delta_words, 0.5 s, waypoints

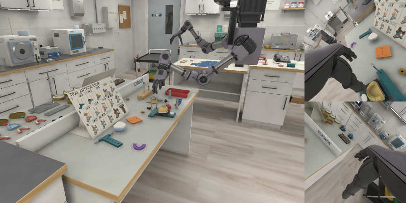R 258 231 2244, 0 100 0, -99 0 16, 96, tips 15 -12 123, 26 105 124, 5 106 125, -16 106 122, -40 102 103. L 38 444 1329, 2 100 0, 36 0 93, 83, tips 15 3 125, 25 -96 125, 5 -96 125, -11 -40 66, -27 -38 59. Base. Camera 650, 0 37 93, 100 0 0

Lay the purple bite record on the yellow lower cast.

R left 1 near 1 L left 1 up 1 near 1 open 1t500500500i500500500m500499500r500500500l500500500 B565615501
